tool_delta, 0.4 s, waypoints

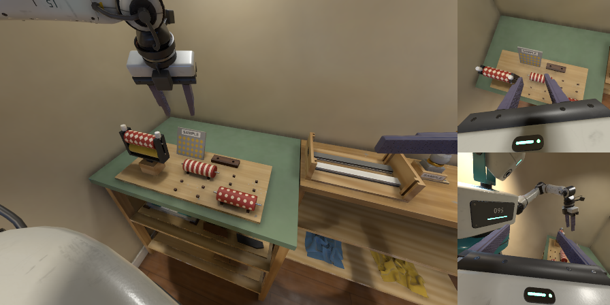R 208 140 119, -99 7 11, 10 -8 99, 128. L -140 209 460, -3 88 47, 100 1 6, 58. Camera 510, 0 62 79, 100 0 0

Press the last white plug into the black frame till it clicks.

R500500500 L500501499499500500503
